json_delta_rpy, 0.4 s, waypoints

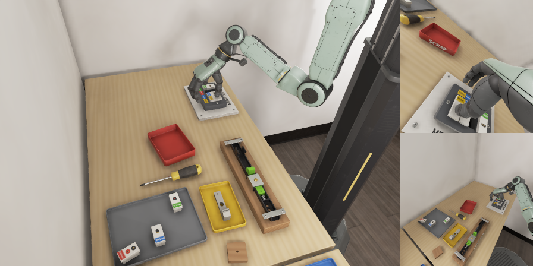R 467 -104 63, -3 -1 -100, 92 39 -4, 63, tips 19 15 149, 31 97 150, 9 97 150, -13 48 80. Base. Camera 401 898 776, 7 -73 -68, -99 -10 1

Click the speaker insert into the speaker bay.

{"arm": {"position": {"x": 11.4, "y": 53.6, "z": 23.6}, "rotation": {"roll": 1.0, "pitch": -2.0, "yaw": 1.4}, "grip": 0.53, "thumb": {"thumb_x": -0.4, "thumb_y": 1.4, "thumb_z": -0.1}, "index": {"index_x": -0.1, "index_y": -0.1, "index_z": 0.0}, "middle": {"middle_x": 0.0, "middle_y": 0.2, "middle_z": 0.0}, "ring": {"ring_x": 0.0, "ring_y": 0.0, "ring_z": -0.4}}, "base": {"forward": -0.1, "left": 0.0, "turn_left": 0.0}}
